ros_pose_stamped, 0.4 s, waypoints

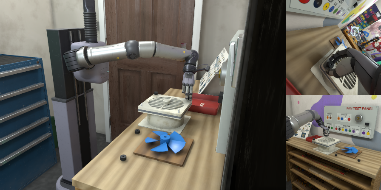R 601 -7 110, 0 0 -100, 11 -99 0, 23, tips 13 21 104, 20 57 105, 5 57 105, -8 34 55. Base. Camera 803 -1007 463, -38 86 -33, 91 41 0
pose: {position: {x: 0.6006, y: -0.0075, z: 0.1100}, orientation: {x: 0.998, y: 0.055, z: -0.001, w: 0.001}}
gripper: {position: 0.0231}
thumb: {thumb_x: 0.0125, thumb_y: 0.0214, thumb_z: 0.1042}
index: {index_x: 0.0202, index_y: 0.0570, index_z: 0.1050}
middle: {middle_x: 0.0053, middle_y: 0.0572, middle_z: 0.1051}
ring: {ring_x: -0.0083, ring_y: 0.0341, ring_z: 0.0554}
base: {forward: 0.0000, left: 0.0000, turn_left: 0.000}

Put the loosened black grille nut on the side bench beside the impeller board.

pose: {position: {x: 0.6011, y: -0.0080, z: 0.1101}, orientation: {x: 0.992, y: 0.125, z: 0.001, w: 0.004}}
gripper: {position: 0.0163}
thumb: {thumb_x: 0.0126, thumb_y: 0.0222, thumb_z: 0.1044}
index: {index_x: 0.0202, index_y: 0.0516, index_z: 0.1050}
middle: {middle_x: 0.0055, middle_y: 0.0514, middle_z: 0.1048}
ring: {ring_x: -0.0083, ring_y: 0.0340, ring_z: 0.0548}
